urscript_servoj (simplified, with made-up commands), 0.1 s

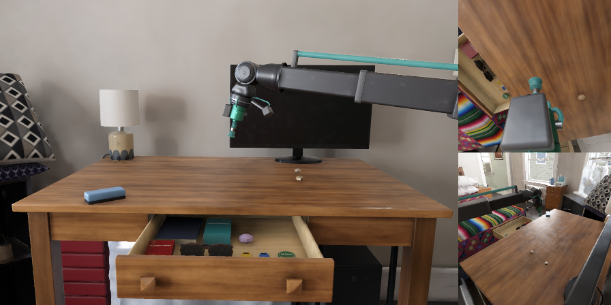R joints -75 97 194 186 3 -81 -10, 269 878 259, 1 27 -96, 100 -8 -1, 40. Torso joints 507. Camera -784 695 395, 97 17 -17, 18 -98 1
servoj([-1.3136, 1.6888, 0.194, 0.186, 0.0597, -1.4224, -0.1796])
rq_move(0)
set_torso([0.507])

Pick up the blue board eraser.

servoj([-1.3535, 1.6733, 0.209, 0.201, 0.0550, -1.3706, -0.2690])
